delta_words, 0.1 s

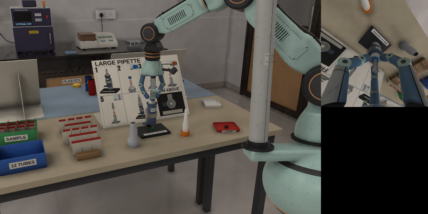R -29 397 1204, -1 100 1, -80 0 -60, 26, tips 0 -21 146, 19 11 146, -18 10 146. Base. Camera 555, 0 35 94, 100 -1 0

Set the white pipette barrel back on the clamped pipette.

R up 1 open 5t500496500i502501500m496502500 B500500500
